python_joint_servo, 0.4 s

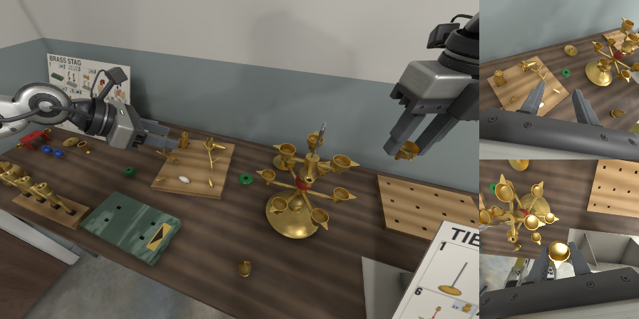R joints 122 53 -104 112 -69 94 49, 389 -217 323, 0 0 -100, 15 -99 0, 35. L joints 67 80 -72 119 -81 40 -19, 458 230 238, 49 -59 -65, -77 -64 0, 50. Torso joints 452. Base. Head 8 45. Camera 121 11 528, 70 10 -71, 14 -99 0
right.servo_j([2.125, 0.927, -1.813, 1.956, -1.196, 1.642, 0.856])
right.gripper.move(0.035)
left.servo_j([1.173, 1.400, -1.255, 2.069, -1.408, 0.693, -0.337])
left.gripper.move(0.050)
torso.move(0.452)
base.move(0.000, 0.000, 0.000)
head.move(0.139, 0.787)

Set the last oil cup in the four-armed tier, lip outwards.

right.servo_j([2.120, 0.659, -1.781, 1.961, -1.124, 1.536, 1.101])
right.gripper.move(0.025)
left.servo_j([1.172, 1.398, -1.256, 2.068, -1.411, 0.692, -0.336])
torso.move(0.453)
